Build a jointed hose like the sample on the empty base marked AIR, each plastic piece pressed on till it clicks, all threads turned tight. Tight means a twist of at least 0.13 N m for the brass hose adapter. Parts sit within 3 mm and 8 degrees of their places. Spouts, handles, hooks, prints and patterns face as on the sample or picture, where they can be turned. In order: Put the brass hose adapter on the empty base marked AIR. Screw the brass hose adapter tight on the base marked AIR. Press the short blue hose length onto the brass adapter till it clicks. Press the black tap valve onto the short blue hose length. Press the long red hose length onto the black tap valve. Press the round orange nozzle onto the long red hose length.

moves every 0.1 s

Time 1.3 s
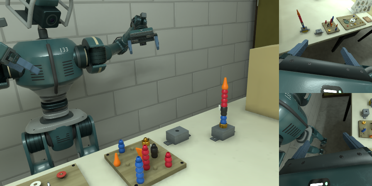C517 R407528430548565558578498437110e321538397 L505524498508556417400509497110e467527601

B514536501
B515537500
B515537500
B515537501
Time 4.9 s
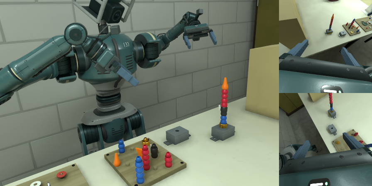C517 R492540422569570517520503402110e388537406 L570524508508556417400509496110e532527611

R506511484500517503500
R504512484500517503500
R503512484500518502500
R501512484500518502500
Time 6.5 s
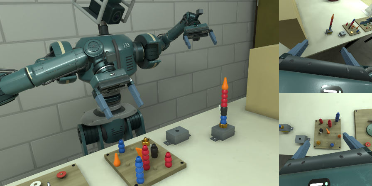C517 R486558401543579456428500430110e393536404 L570524508508556417400509496110e532528611

R499501500500501500500
R500500500
hold
hold
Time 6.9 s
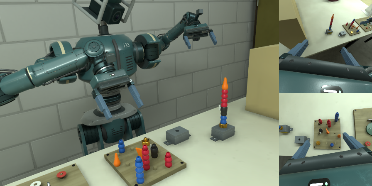C517 R486559401543579455428500431110e393536404 L570524508508556417400509496110e532528611

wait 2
R501501501501498502460
R503503502502496504460
R506505504504494507460
R508506505506491510460
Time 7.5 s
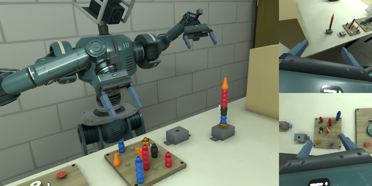C517 R487560402540583460432498427086e395536403 L570524508508556417400509496110e532528611

R509507506507490511460
R509508507507489511461
R508508507506489512500
R508508507506489512500
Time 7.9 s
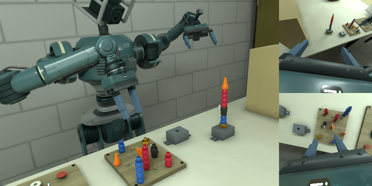C517 R491563405530592475446495416050e404534402 L570524508509556417400509496110e532528611

R508507506507489512500
R509507506507489512500
R509507506507489511500
R508507506507489511500
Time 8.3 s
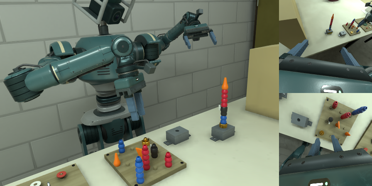C517 R495567408516598490462496408038e415533402 L570524508509556417400509496110e532528611

R507506506506490511500e522495502
R506505505505491510500e519489502
R505504504504493507500e514489501
R503503502503495505500e510493502
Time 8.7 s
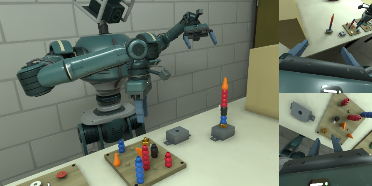C517 R498569410502600499475500403038e423530403 L570525508508556417400509496110e532527611

hold
hold
hold
hold
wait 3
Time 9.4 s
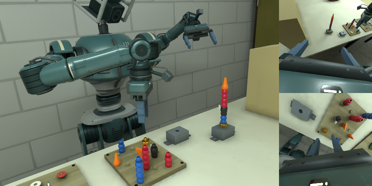C517 R498569410500600500477500403038e424529403 L570524508508556417400509496110e532527611

R501506501
R502514501
R502523501
R501529500
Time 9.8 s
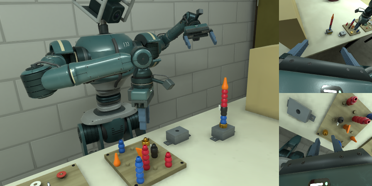C517 R499577411500600500477500403038e425532403 L570524508508556417400509496110e532527611

R500529500
R499527500
R500522500
R500517500
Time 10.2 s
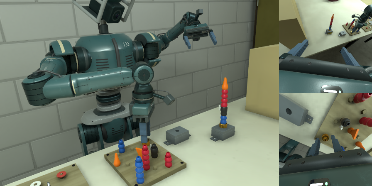C517 R499588411500600500477500403038e424538403 L570524508508556417400509496110e532527611

R500514500
R500511500
R500507500
hold
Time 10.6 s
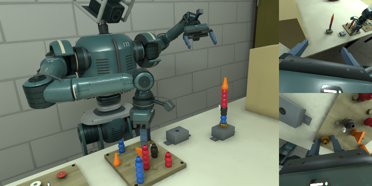C517 R499592411500600500477500403038e424540404 L570524508508556417400509496110e532527611

hold
hold
R500499500500500500483
hold
hold
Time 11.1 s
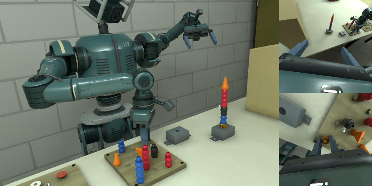C517 R499592411500600500477500403025e424540404 L570524508508556417400509496110e532527611

hold
hold
hold
R500500500500500500495
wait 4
R500492500
R501484500
R504479501500497499500
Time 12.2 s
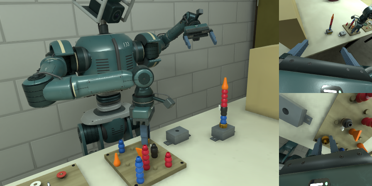C517 R499588411500600500477500403024e424538403 L570524508508556417400509496110e532527611

R507479503500493500500
R510486504500488500500
R513493505500484500500
R514498505500483500500
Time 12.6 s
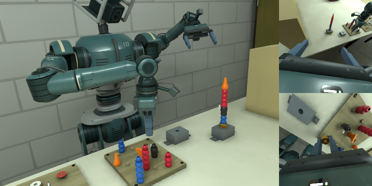C517 R502582412500600500491500400024e428535404 L570524508508556417400509496110e532527611

R515499505499483500500
R516499505499482500500
R515499505500482500500
R515500506500482500500
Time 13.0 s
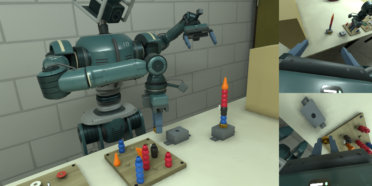C517 R510582415500600499522500402024e435534406 L570524508508556417400509496110e532527611

R515500506500483500500
R515499505500483500500
R515499505500482500500
R515499506500482500500
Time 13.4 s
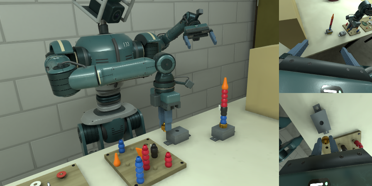C517 R516581417500600499547500412024e442533408 L570524508508556417400509496110e532527611

R515499506500483500500
R515499505500484500500
R513499504500485500500
R510500503500488499500
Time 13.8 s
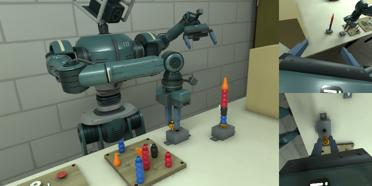C517 R523581419500600499568500427024e448532411 L570524508508556417400509496110e532527611

R506500502500493499500
R502500501500497500500
hold
hold
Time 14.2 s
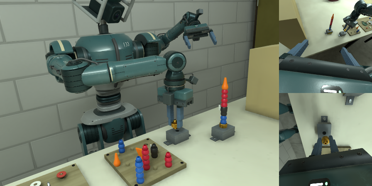C517 R524581420500600499573499431024e449532412 L570524508508556417400509496110e532527611

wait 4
R504502504501500500500
R507504508
R506507507501500501500
R503509503
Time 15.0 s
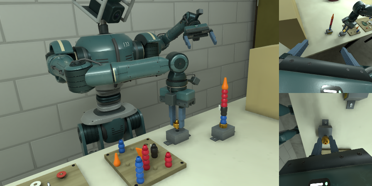C517 R526583422500600500573501431024e452533414 L570524508508556417400509496110e532527611

R501508501
R500507500
hold
hold
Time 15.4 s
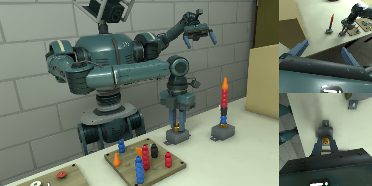C517 R526586423499600501573501431025e452535414 L570524508508556417400509496110e532527611

hold
R501500499500511499500
R501500499500524499500
R501500499499536500500
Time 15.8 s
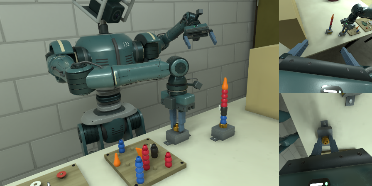C517 R526586423500600501560501420024e452535414 L570524508508556417400509496110e532527611

R501500499499546500500
R501500499499551500500
R501500500499552500500
R501500500499551500500
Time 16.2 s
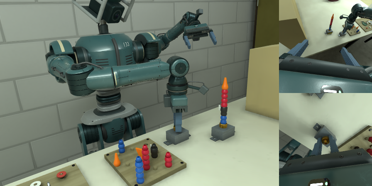C517 R526586422500600501500501400024e452536414 L570524508508556417400509496110e532527611

R501500500499551500500
R501500500499551500500
R501500501498551500500
R501500501498552501500
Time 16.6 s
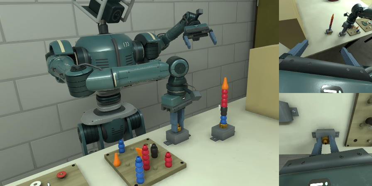C517 R526586422500600501423501437024e451537414 L570524508508556417400509496110e532527611

R501500501499551501500
R501500501499551500500
R501500501499549500500
R502500502500537500500
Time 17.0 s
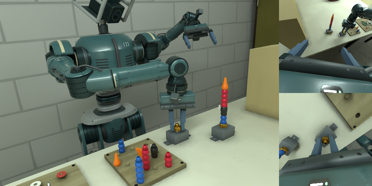C517 R526586422500600500400500508024e451538414 L570524508508556417400509496110e532527611

R502500502500524500500
R502500502500518500500
R502500502500517500500
R502500501500516500500
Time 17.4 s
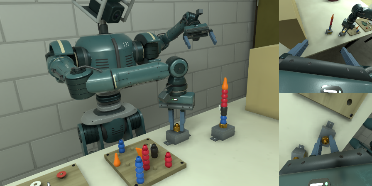C517 R526586422500600501409500540024e451538414 L570524508509556417400509496110e532527611

R503500501500519500500
R503500501499531500500
R503500501499542500500
R503500501500539500500
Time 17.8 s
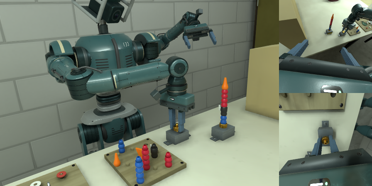C517 R526586422500600500436499577024e452539414 L570524508509556417400509496110e532527611

R503500501500529500500
R503500501500515500500
R503500501500505499500
hold
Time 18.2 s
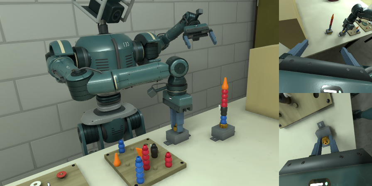C517 R526586422499600500460499592024e452539414 L570524508509556417400509496110e532527611

hold
R501500500500500500500
hold
hold
hold
R500500500500500500500
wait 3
R500500500500497500511
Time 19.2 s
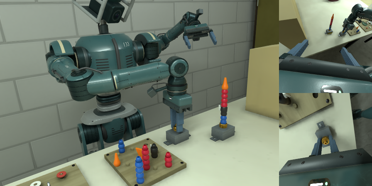C517 R526586422499600501461499592024e452539414 L570524508508556417400509496110e532527611

R502500500500487499500
R503499501500475499500
R502499501501462500500
R501499500501451500500
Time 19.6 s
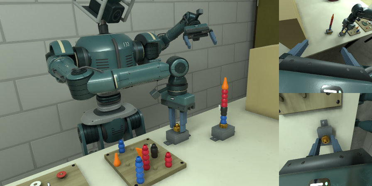C517 R527586423500600501431499572035e452539414 L570524508508556417400509496110e532527611

R500500499500447500500
R499500500500446500500
R500500500501446500500
R500500500501446500500
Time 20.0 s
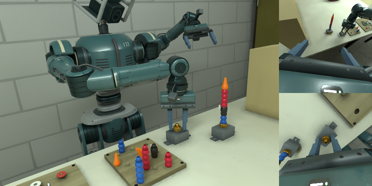C517 R527586422500600501400500498035e452537414 L570524508508556417400509496110e532527611

R500500500500446500500
R500500500500446500500
R500500500501446500500
R500500500501446500500
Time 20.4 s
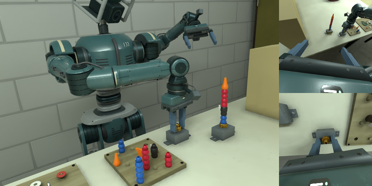C517 R527586422499600500433500426035e452535414 L570524508508556417400509496110e532527611

R500500500501445500500
R500500500501445500500
R500500500501446499500
R500500500501446499500
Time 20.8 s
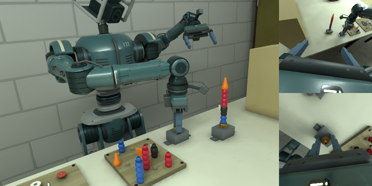C517 R527586422499600501500501400035e452534414 L570524508508556417400509496110e532527611

R500500500500446500500
R500500500500446500500
R500500500501446500500
R500500500501446500500
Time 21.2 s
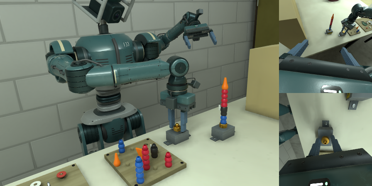C517 R526586422500600501580501440035e452533414 L570524508508556417400509496110e532527611

R500500500501446500500
R500500500500445500500
R500500500500445500500
R500500500501446500500
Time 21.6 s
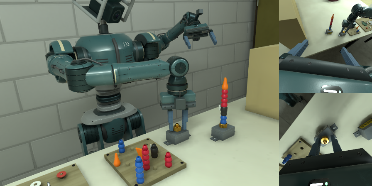C517 R526586422500600500598500519035e452533414 L570524508508556417400509496110e532527611

R500500500501446500500
R500500499501446500500
R500500500500446500500
R500500500500448500500
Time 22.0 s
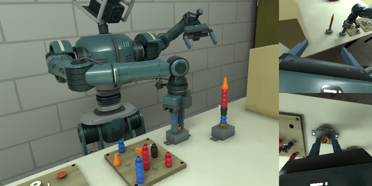C517 R526586422500600501561500579035e452532414 L570524508508556417400509496110e532527611

R500500500500457500500
R500500500501469500500
R500500500501484500500
R500500500500495500500
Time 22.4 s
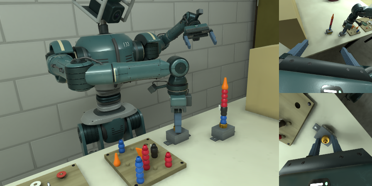C517 R527586422500600501507499600035e452532413 L570524508508556417400509496110e532527611

hold
R500500500500500500486
hold
hold
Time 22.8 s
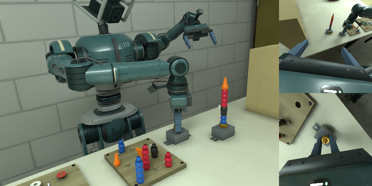C517 R527586422500600501506499600025e452532413 L570524508508556417400509496110e532527611

R500500500500501500494
hold
hold
R500500500500511500500
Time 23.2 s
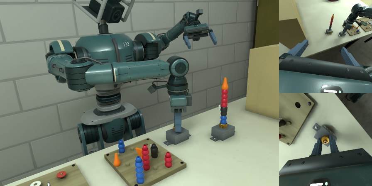C517 R527586422500600501507499600024e452532413 L570524508508556417400509496110e532527611

R500500500500525500500
R500500500499538500500
R500500500499549500500
R500500500499553500500e499504500
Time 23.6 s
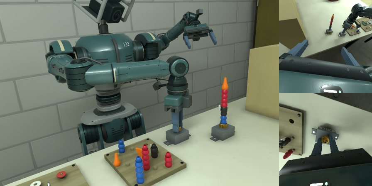C517 R526586422500600501558499581024e451532413 L570524508508556417400509496110e532527611

R500500501499554500500
R500500501499554501500
R501500501499554501500
R501500501499554501500
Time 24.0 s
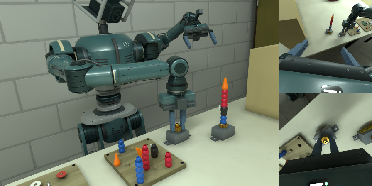C517 R526586422500600501599500512024e451533413 L570524508508556417400509496110e532527611

R501500501499554500500
R502500501499554500500
R502500501499554500500
R502500501499554500500
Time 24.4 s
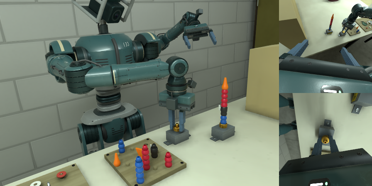C517 R526586422500600501576501436024e451534413 L570524508509556417400509496110e532527611

R503500501499554500500
R503500501499554500500
R503500501499554499500
R503500500499554499500
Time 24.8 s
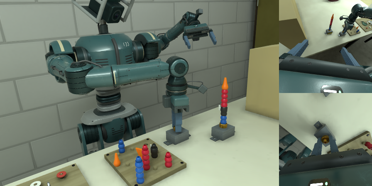C517 R526586422499600501504501400024e451534414 L570524508509556417400509496110e532527611

R503500500499555499500
R503500500498554500500
R503500499498554500500e503506502
R503500499498554500500
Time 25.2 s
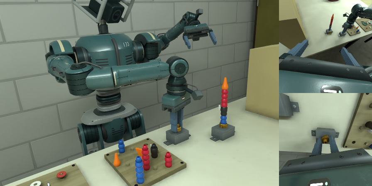C517 R526586423499600501429500429024e452536414 L570524508509556417400509496110e532527611

R503500499498554500500
R503500499498554500500
R502500498498555500500
R502500498498554500500
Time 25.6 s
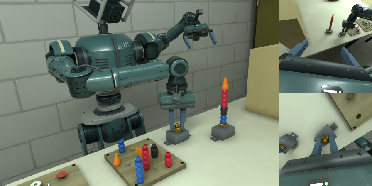C517 R526586423500600501400500504024e452538414 L570524508509556417400509496110e532527611

R502500498498554500500
R501500499499554501500
R501500499499553501500
R501500499499543501500
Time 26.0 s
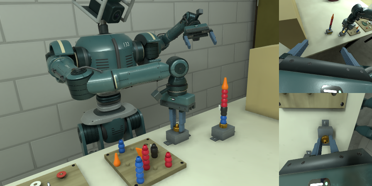C517 R526586423500600501435499576024e452539414 L570524508508556417400509496110e532527611

R501500499499530500500
R500500499499517500500
hold
hold
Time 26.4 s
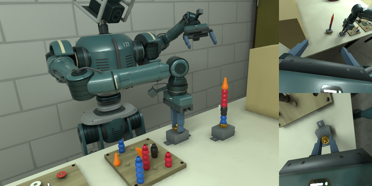C517 R526586423500600501460499591024e452539414 L570524508508556417400509496110e532527611

R500500499500488500511
R500500499500475500500
R500500500500462500500
R500500500500451500500
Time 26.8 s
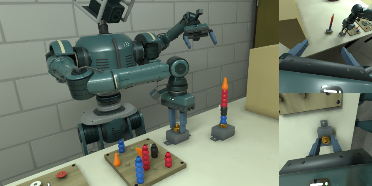C517 R526586422500600501431499572035e452539414 L570524508508556417400509496110e532527611

R500500500500447500500
R500500500501446500500
R501500500501445500500
R500500500500446500500
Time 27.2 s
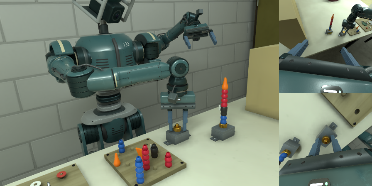C517 R527586422500600501400500498035e452537414 L570524508508556417400509496110e532527611

R500500500500446500500
R500500500501446500500
R500500500501446500500
R500500500501446500500
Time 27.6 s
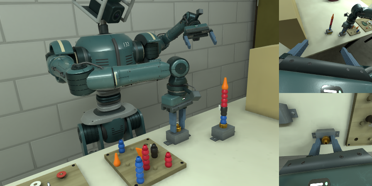C517 R526586422499600500434500425035e452535414 L570524508508556417400509496110e532527611

R500500500501446500500
R500500500501446500500
R500499500501446499500
R500499500501446499500
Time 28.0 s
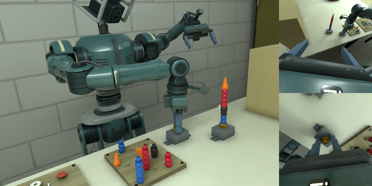C517 R526586422500600501510501400035e452534414 L570524508508556417400509496110e532527611

R500500500500446500500
R500500500500446500500
R500500500501445500500
R500501500501446500500
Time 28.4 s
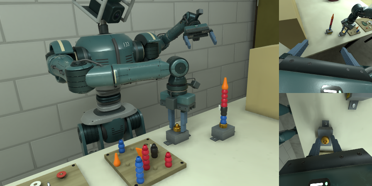C517 R526586422500600501580500440035e452533414 L570524508508556417400509496110e532527611

R500501500501446500500
R500500500501446500500
R500499500500446500500
R500499500500446500500
